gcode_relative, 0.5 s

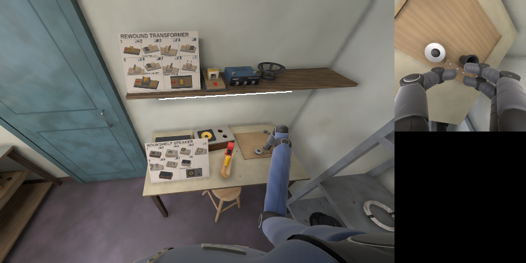R 777 -639 903, 33 -22 -92, 51 -78 37, 12, tips 0 -18 159, 15 17 160, -15 16 160. Base. Head -5 45. Camera 136 -14 1752, 70 -6 -71, -10 -100 0

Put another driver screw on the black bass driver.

G91 G1 X-17.1 Y-74.6 Z-55.8 A10.5 B15.1 C2.1 S12.3
